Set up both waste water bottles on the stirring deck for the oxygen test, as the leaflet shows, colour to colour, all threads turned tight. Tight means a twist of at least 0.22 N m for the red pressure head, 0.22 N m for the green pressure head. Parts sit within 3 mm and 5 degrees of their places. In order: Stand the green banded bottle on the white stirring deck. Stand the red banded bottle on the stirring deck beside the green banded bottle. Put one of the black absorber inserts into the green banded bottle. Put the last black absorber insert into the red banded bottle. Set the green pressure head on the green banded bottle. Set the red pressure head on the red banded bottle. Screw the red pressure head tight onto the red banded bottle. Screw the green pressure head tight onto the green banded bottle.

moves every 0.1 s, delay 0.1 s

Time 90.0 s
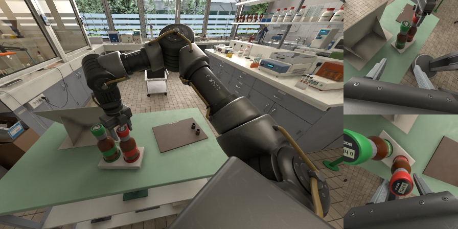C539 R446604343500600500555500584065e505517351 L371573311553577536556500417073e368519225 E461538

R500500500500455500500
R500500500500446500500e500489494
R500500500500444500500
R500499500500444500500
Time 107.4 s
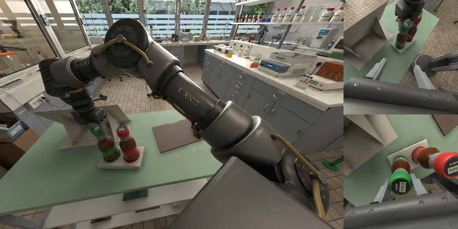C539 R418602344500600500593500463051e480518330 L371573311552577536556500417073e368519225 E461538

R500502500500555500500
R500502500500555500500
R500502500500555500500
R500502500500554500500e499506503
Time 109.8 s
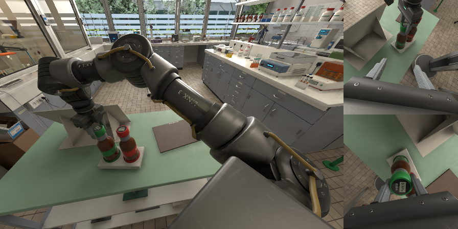C539 R418603344500600500537500593051e479523332 L371573311552577536556500417073e368519225 E461538

R500502500500532500500
R500501500
R500500500500499500500
R500499500500491500500
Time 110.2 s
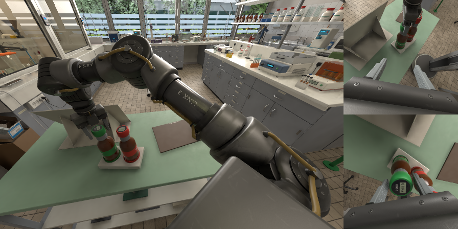C539 R418603344500600500569500572065e479524333 L371574311553577536556500417073e368519225 E461538

R500499500500473500500
R500500500500456501500
R500500500500448501500
R501500500500446500500
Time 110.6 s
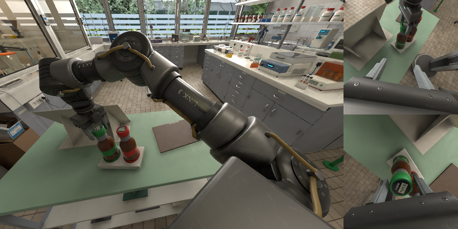C539 R418603344500600500530500595065e480522332 L371573311553577536556500417073e368519225 E461538

R500499500501445500500
R500500499501446500500e501494496
R500500500500447500500e500499499
R501500500500447500500e500501501
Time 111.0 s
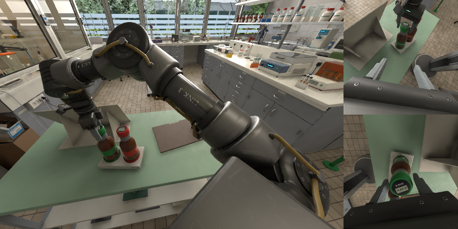C539 R418603344500600500445500583065e480518330 L371573311553577536556500417073e368519225 E461539

R501500501500446500500
R500500500500446500500e500500500
R500499500500445500500e499501500
R500500500500450500500e500502501
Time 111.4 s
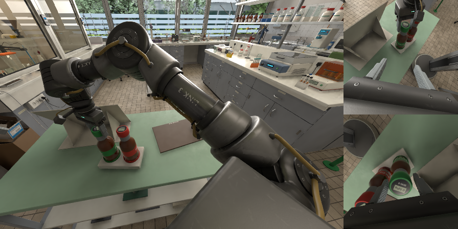C539 R418603344500600500404500528065e480518330 L371573311552577536556500417073e368519225 E461538

R500500500500469500500
R500500500500488500500
hold
R500500500500500500473
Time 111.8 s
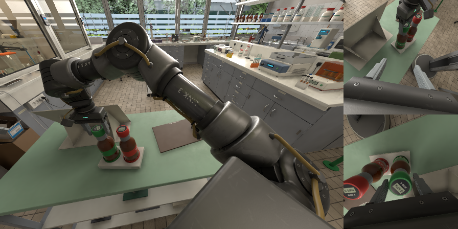C539 R418603344500600500401500490065e480518330 L371573311553577536556500417073e368519225 E461538

hold
hold
hold
hold
hold
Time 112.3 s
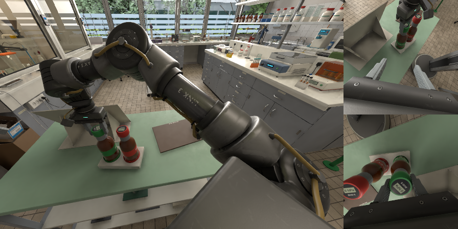C539 R418603344500600500401500490051e480518330 L371573311552577536556500417073e368519225 E461538

R500502500500511500500
R500506500500530500500
R500509500500543500500
R500510500500547500500
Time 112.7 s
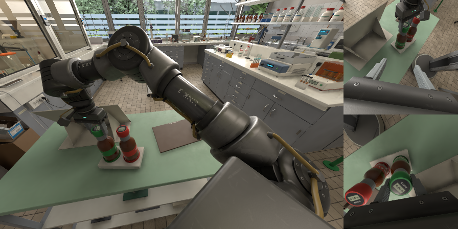C538 R418603344500600500402500518051e480520331 L371573311552577536556500417073e367519225 E461538

R500510500500549500500
R499510500500549500500
R499509500499549500500
R500509500499548500500
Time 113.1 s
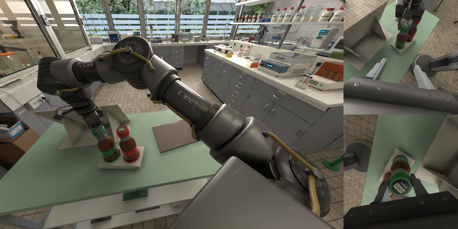C538 R418603344500600500437500577051e479525333 L371573311552577536556500417073e367519225 E461538

R499509500499548500500
R499509500499549500500
R500509500500545500500
R500508500499538500500
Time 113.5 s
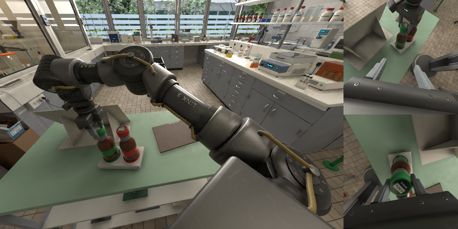C538 R418603344500600500508500600051e478530335 L371573311552577536556500417073e367519225 E461538

R499508500499530500500
R499509500500522500500
R500509500499516500500
R500509501499511500500
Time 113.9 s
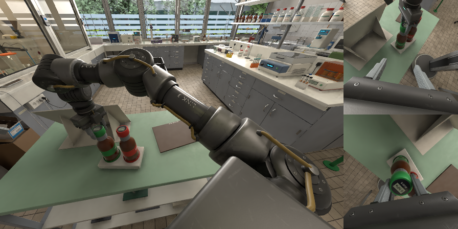C538 R418604344500600500540500592051e478531335 L371573311552577536556500417073e367519226 E461538

R499509500499507500500
hold
hold
R499503501500501500520
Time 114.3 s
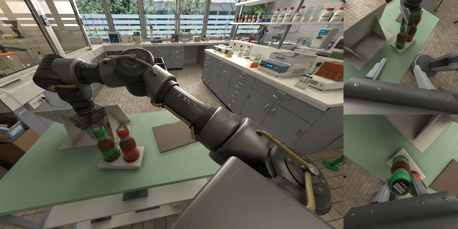C538 R418604344499600500546500589051e478531336 L371573311552577536556500417073e367519226 E461538

R500504501
R500503501e500497500
R500501500e500496499
Re499497498
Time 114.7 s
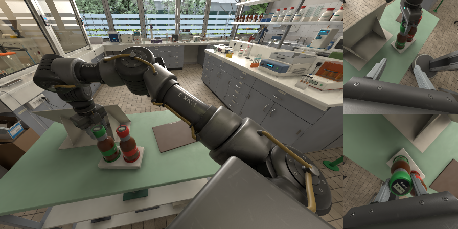C538 R418603344500600500547500588051e479529335 L371573311552577536556500417073e368518225 E461538

hold
hold
hold
hold
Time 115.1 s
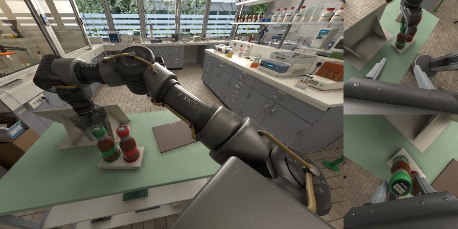C539 R418604344500600500547500588071e479529335 L371573311553577536556500417073e368518225 E461538

hold
R500492500500500500504e499491495
R500484500499500500509e500483491
R500475500e501476487
R501469498500500500510e503472485
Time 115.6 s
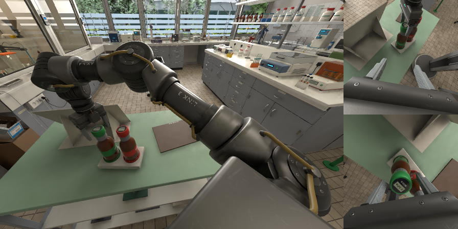C539 R418599344500600499547501588080e479523332 L371573311553577536556500417073e368518225 E461538

R506465492501499500500e509467488
R512465485500497500500e516464492
R518469477500496500500e524461495
R523475471500495500500e528464498
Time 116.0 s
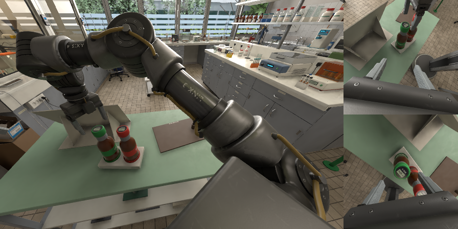C539 R421585340500600500545500589090e486508328 L371573311553577536556500417073e368519225 E461538

R522483473500495500500e524475502
R517491479499496500500
R508496488
hold
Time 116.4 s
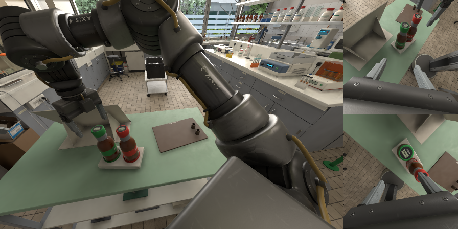C538 R429579330500600500539500592090e492501329 L371573311552577536556500417073e367519225 E461538

hold
R500501500
hold
hold
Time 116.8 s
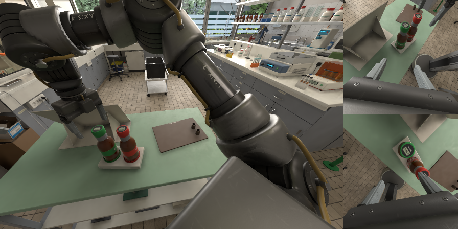C539 R430579329500600500539500592090e493501329 L371573311553577536556500417073e368519225 E461538

hold
R500500500
hold
hold
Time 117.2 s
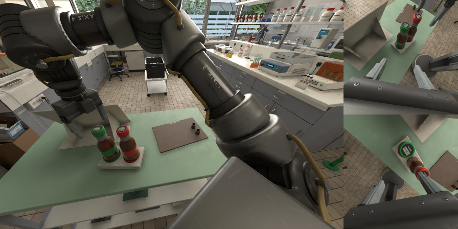C539 R430579329500600500539500592090e493501329 L371573311553577536556500417073e368519225 E461538

hold
hold
hold
hold
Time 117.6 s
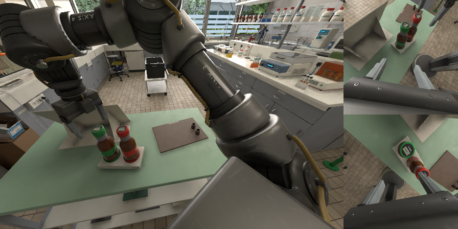C539 R429579329500600500539500592090e493501329 L371573311552577536556500417073e368519225 E461538

done
